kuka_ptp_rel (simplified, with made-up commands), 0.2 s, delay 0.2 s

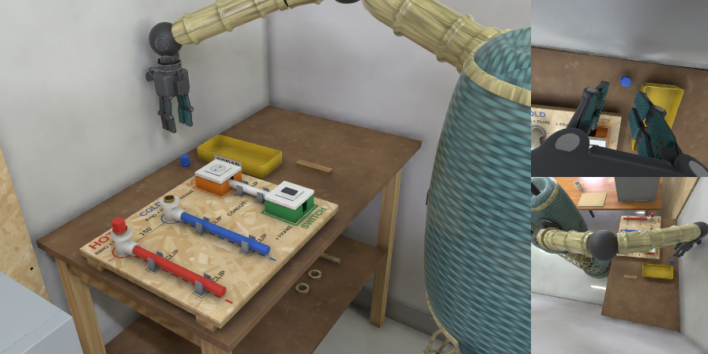R joints 113 18 43 62 -50 -70 39, 959 -167 153, -1 -1 -100, -20 -98 1, 45. Torso joints 615. Base. Camera 11 809 739, 48 -72 -50, -84 -54 -3

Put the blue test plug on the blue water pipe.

PTP_REL {A1 -1.65, A2 -0.17, A3 -0.24, A4 -0.51, A5 -0.41, A6 1.18, A7 -0.50}
